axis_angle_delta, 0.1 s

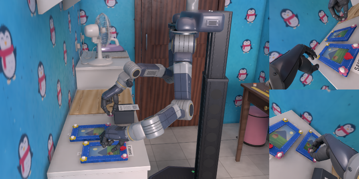R 426 265 130, 0 0 -100, 97 26 0, 6, tips 15 35 125, 24 57 125, 6 55 125, -10 42 58, -22 41 53. L 380 519 92, 40 -15 -91, -85 31 -42, 23, tips 15 -28 124, 23 -65 126, 6 -65 125, -10 -40 66, -22 -39 59. Base. Camera 186 1383 640, 10 -94 -33, -99 -10 0

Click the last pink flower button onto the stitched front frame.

right position: 0.5 3.2 -3.9; rotation: 0.22 0.01 -0.97 1.9; gripper: 0.0; thumb: 0.0 0.8 -0.2; index: -0.1 -0.2 -0.1; middle: 0.0 -0.4 -0.2; ring: 0.0 0.0 0.0; little: 0.0 0.0 0.0
left position: 0.0 0.0 0.0; gripper: 2.3; thumb: 0.0 0.0 0.0; index: 0.0 0.0 0.0; middle: 0.0 0.0 0.0; ring: 0.0 0.1 -0.1; little: 0.1 0.0 0.0
base: 0.0 0.0 0.0
